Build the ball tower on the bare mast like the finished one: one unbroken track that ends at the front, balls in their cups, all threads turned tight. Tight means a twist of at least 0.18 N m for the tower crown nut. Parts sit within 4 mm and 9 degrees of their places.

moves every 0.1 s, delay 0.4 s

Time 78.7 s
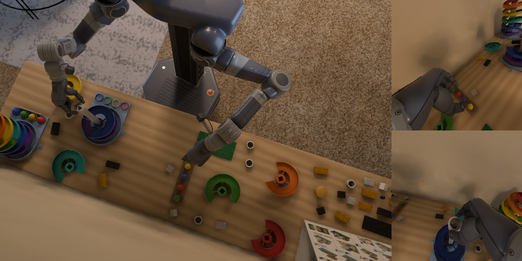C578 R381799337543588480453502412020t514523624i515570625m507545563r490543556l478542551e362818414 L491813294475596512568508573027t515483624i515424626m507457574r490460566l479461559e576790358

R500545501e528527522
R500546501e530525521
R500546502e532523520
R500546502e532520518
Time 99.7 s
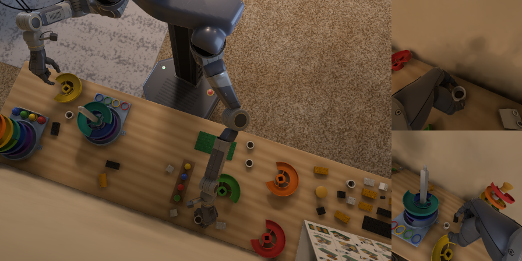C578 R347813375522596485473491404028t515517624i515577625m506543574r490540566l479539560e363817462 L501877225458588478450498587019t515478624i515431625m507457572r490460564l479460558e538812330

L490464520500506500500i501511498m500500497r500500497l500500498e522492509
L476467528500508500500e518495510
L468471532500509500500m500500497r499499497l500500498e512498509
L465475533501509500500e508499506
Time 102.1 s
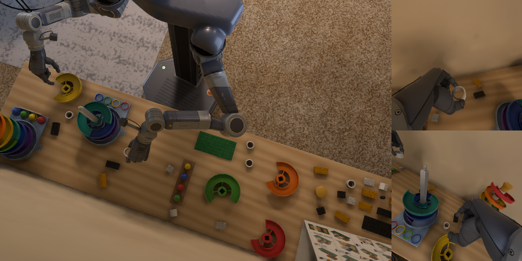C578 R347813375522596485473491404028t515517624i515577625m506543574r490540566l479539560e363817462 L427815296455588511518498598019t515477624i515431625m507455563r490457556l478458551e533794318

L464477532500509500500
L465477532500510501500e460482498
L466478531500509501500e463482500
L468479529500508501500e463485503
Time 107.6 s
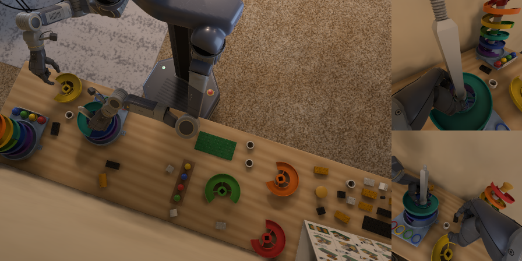C578 R347813375522596485473491404028t515517624i515577625m506543574r490540566l479539560e363817462 L382845336461588525550497587025t515481625i515427626m507455563r490457556l478458551e490802319

Lr500500502l500500502
Lr500500502
hold
Lm500500501r500501501l501500501
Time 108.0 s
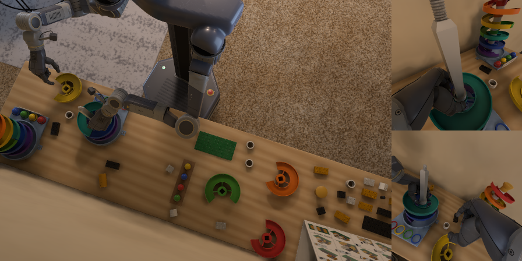C578 R347813375522596485473491404028t515517624i515577625m506543574r490540566l479539560e363817462 L382845336461588525550497587027t515483625i515424626m507457572r490459562l478460557e490802319

R502499499500501500500t500498500i500502500 L502498500r500501501
R504495489500505500500 L504490499
R506490476500509500500t500498500 L508480497r500500501l500501501
R508485464501513500500e478482478 L518472493r500500501e514485490
R509482457501516500500e474476470 L528468489
R510482454500517501500e476475463 L537471485499501499500
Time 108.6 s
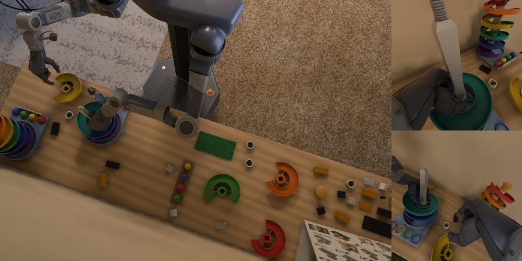C578 R347813375522596485473491404028t515517624i515577625m506543574r490540566l479539560e363817462 L382845336461588525550497587027t515483625i515424626m507456574r490459565l479460559e490802319

R512485454500518501500 L544477484499502499500
R514490455500519500500 L547484483498503498500
R516494457500519500500 L548488483497503498500e550491500
R518499458501518500500 L549490483497503498500e552490504
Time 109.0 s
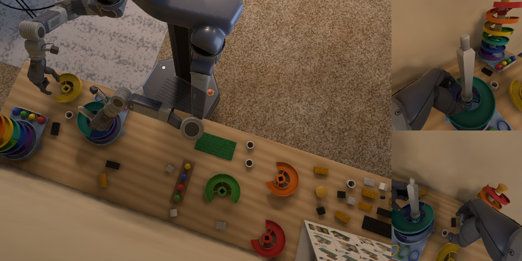C578 R349808360520596482455493411031t515515624i515579625m506543574r490540566l479539560e354810453 L389834333461588525550498587027t515483625i515424626m507456574r490460566l479461560e497797316

R520503459500518500500 L549491482497503498500e553490509
R522509460500518501500 L549492482498503498500
R524514461501518500500 L549492483498504498500
R526518463500518500500e519493450 L549492483497504498500e550491524
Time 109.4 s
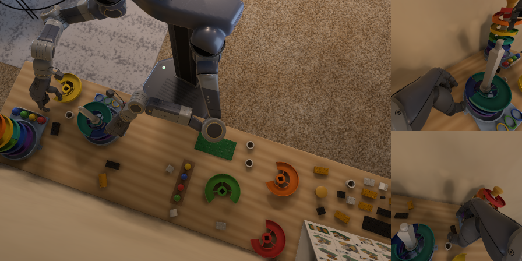C578 R355803339514597479432493427031t515515624i515579625m506543574r490540566l479539560e347800432 L409826325463590523553499585027t515483625i515424626m507456574r490460566l479461560e517793314

R527521465500518500500 L549492482497503498500e547489527
R527525469500518500500 L549492483497503498500e544491531
R527528473500518500500 L548491483497503498500e540493533
R527531478501518500500 L548491482497503498500e534495534
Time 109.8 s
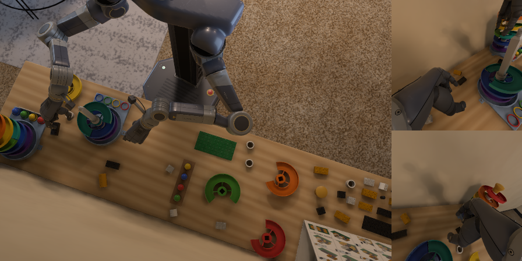C578 R363807321508597477415495448031t515515624i515579625m506543574r490540566l479539560e351795409 L431823317467592521557501582027t515483625i515424626m507456574r490460566l479461560e541790320

R526534483501518499500 L548491482497504498500e529498534
R525536488500518499500 L548492483496504498500e525499534
R525538491500518500500 L548492484496504498500
R524540496500518500500 L546492484497503499500
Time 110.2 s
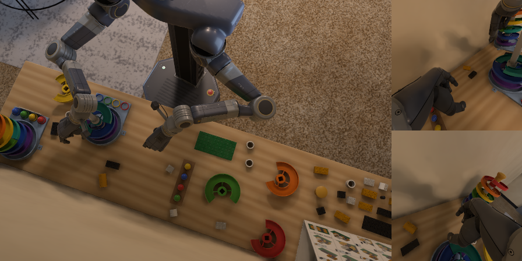C578 R375818306501597477404495473031t515515624i515579625m506543574r490540566l479539560e362794390 L453819309470594518561504579027t515483625i515424626m507456574r490460566l479461560e561786334

R524543499500517499500 L543492485497503499500
R523543502500517499500 L534494488497503499500e506502515
R522540504500516499500 L524496492498502499500
R518533504500513499500 L513497497
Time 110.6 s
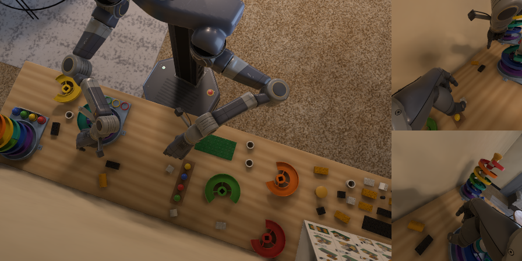C578 R386834299495598479400495501031t515515624i515579625m506543574r490540566l479539560e378799378 L475816300473595514565507576027t515483625i515424626m507456574r490460566l479461560e573785350

R512524502500510500500
R506512502500505500500
hold
hold
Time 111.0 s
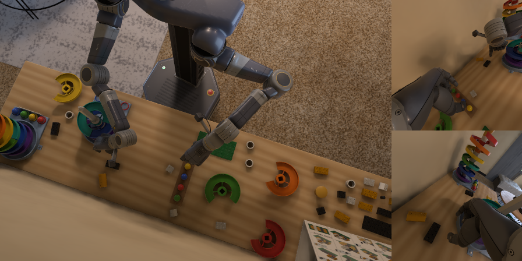C578 R397854299491598481404496527031t515515624i515579625m506543574r490540566l479539560e395804373 L491813294475596512568509573027t515483625i515424626m507456574r490460566l479461560e576787358

hold
hold
hold
L499499501
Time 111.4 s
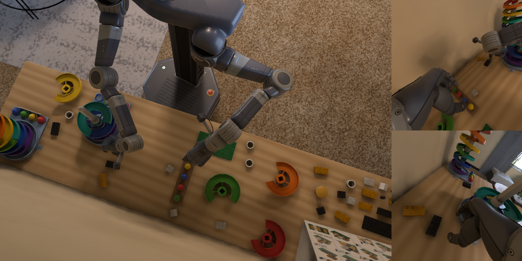C578 R400860300489598482407496535031t515515624i515579625m506543574r490540566l479539560e402805371 L492813294475596512568509573027t515483625i515424626m507456574r490460566l479461560e577787359

L498499501
hold
L499500502
hold
hold
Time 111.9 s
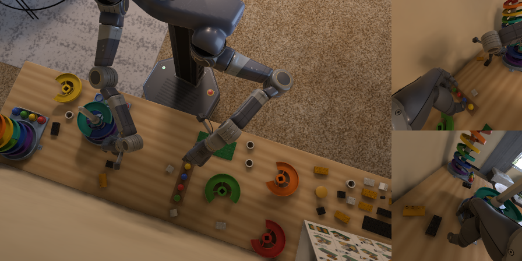C578 R400860300489598482406496535031t515515624i515579625m506543574r490540566l479539560e402805371 L491813294475596512568509573027t515483625i515424626m507456574r490460566l479461560e576787359

B500501500
B499505500
L500499501 B498512500
B497518500
L503500500500500500500 B495524500
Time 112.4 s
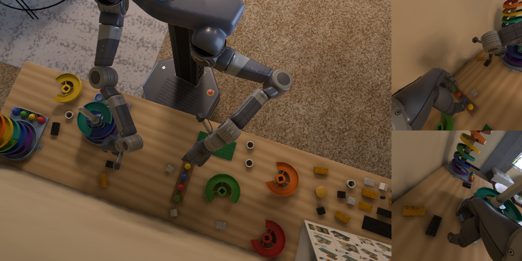C578 R400860300489598482406496535031t515515624i515579625m506543574r490540566l479539560e401805371 L491813294475596512568509573027t515483625i515424626m507456574r490460566l479461560e576787358

B494529500
B494534500
L500499502 B493538500
B492543500
